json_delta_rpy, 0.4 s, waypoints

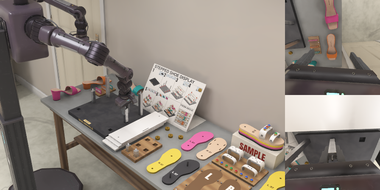R 462 -325 108, 13 19 -97, -98 -15 -16, 19. L 493 277 269, 0 0 -100, 0 100 0, 110. Base. Camera -384 -1735 1106, 50 73 -48, 83 -56 1

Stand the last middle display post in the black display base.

{"right": {"position": {"x": 0.8, "y": 1.5, "z": -4.8}, "rotation": {"roll": -3.6, "pitch": 2.5, "yaw": -0.1}, "grip": 0.00}, "left": {"position": {"x": -0.6, "y": -0.1, "z": 0.3}}, "base": {"forward": 0.0, "left": -0.1, "turn_left": 0.0}}
